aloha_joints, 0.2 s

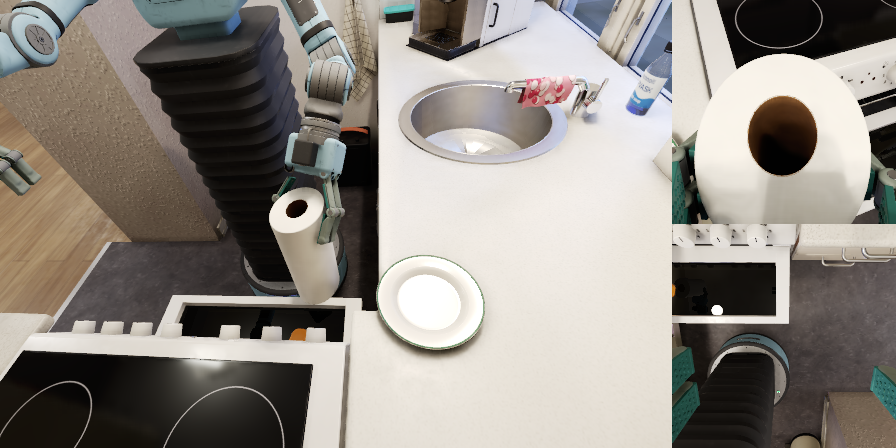R joints 70 0 46 0 -115 0, 553 -212 1126, 0 0 -100, 0 -100 0, 120. L joints 28 25 82 40 -70 -22, 573 308 1032, 66 -23 -72, -32 -95 1, 81. Torso joints 488. Camera 914 443 1419, -66 -15 -73, -9 99 -12
[0.492, 0.436, 1.435, 0.704, -1.223, -0.384, 0.67, 1.215, -0.001, 0.797, -0.002, -2.011, 0.000, 1.00, 0.488]

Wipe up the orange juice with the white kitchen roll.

[0.516, 0.327, 1.287, 0.620, -1.122, -0.455, 0.62, 1.214, 0.000, 0.799, -0.001, -2.013, 0.000, 1.00, 0.488]
